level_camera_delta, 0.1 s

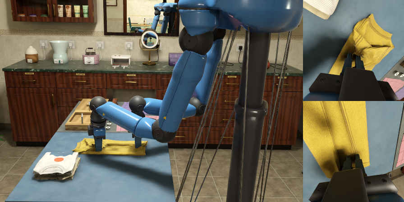R -52 625 1314, 1 97 24, 1 -24 97, 14. L -234 621 1268, -7 98 20, -30 -21 93, 14. Base. Camera 644, 1 30 95, 100 -2 0

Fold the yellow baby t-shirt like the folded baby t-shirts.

R500484499499500504500 L500482500500500500500
